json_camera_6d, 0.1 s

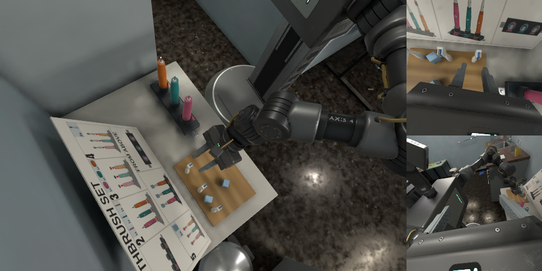R 50 -573 442, 64 75 19, -69 66 -28, 110. L -9 77 667, -62 49 60, -44 -86 25, 35. Base. Camera 1500, 12 -34 -93
{"right": {"position": [0.050, -0.573, 0.442], "rotation": [0.336, -0.050, -0.941, -0.694, 0.662, -0.283], "gripper": 0.110}, "left": {"position": [-0.009, 0.077, 0.667], "rotation": [-0.647, 0.108, -0.755, -0.439, -0.862, 0.253], "gripper": 0.035}, "base": [0.000, 0.000, 0.000]}

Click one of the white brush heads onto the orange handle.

{"right": {"position": [0.050, -0.572, 0.442], "rotation": [0.336, -0.050, -0.941, -0.694, 0.662, -0.283], "gripper": 0.110}, "left": {"position": [-0.014, 0.081, 0.671], "rotation": [-0.647, 0.108, -0.755, -0.439, -0.862, 0.252], "gripper": 0.035}, "base": [0.000, 0.000, 0.000]}
